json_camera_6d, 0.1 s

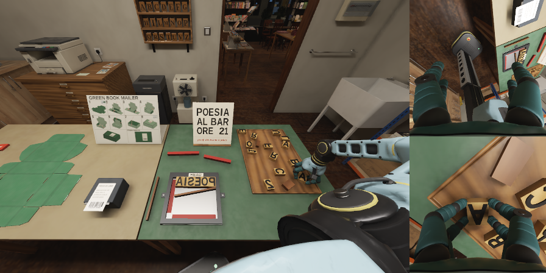R 490 203 684, 0 72 70, -82 -40 41, 33, tips 19 -25 130, 19 24 131, -19 25 131, -19 -24 131. L -474 279 149, 35 55 76, 28 -84 47, 112, tips 19 66 131, 19 -66 131, -19 -66 131, -19 66 131. Base. Camera 654, 0 -72 -70
{"right": {"position": [0.490, 0.203, 0.684], "rotation": [-0.568, 0.572, -0.592, -0.823, -0.397, 0.405], "gripper": 0.033, "thumb": [0.019, -0.025, 0.130], "index": [0.019, 0.024, 0.131], "middle": [-0.019, 0.025, 0.131], "ring": [-0.019, -0.024, 0.131]}, "left": {"position": [-0.474, 0.279, 0.149], "rotation": [-0.893, -0.045, 0.448, 0.278, -0.837, 0.471], "gripper": 0.112, "thumb": [0.019, 0.066, 0.131], "index": [0.019, -0.066, 0.131], "middle": [-0.019, -0.066, 0.131], "ring": [-0.019, 0.066, 0.131]}, "base": [0.000, 0.000, 0.000]}

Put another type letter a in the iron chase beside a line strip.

{"right": {"position": [0.490, 0.185, 0.666], "rotation": [-0.568, 0.573, -0.591, -0.823, -0.398, 0.406], "gripper": 0.018, "thumb": [0.019, -0.017, 0.128], "index": [0.019, 0.010, 0.126], "middle": [-0.019, 0.011, 0.127], "ring": [-0.019, -0.010, 0.127]}, "left": {"position": [-0.474, 0.280, 0.149], "rotation": [-0.892, -0.044, 0.449, 0.278, -0.838, 0.470], "gripper": 0.112, "thumb": [0.019, 0.066, 0.131], "index": [0.019, -0.066, 0.131], "middle": [-0.019, -0.066, 0.131], "ring": [-0.019, 0.066, 0.131]}, "base": [0.000, 0.000, 0.000]}
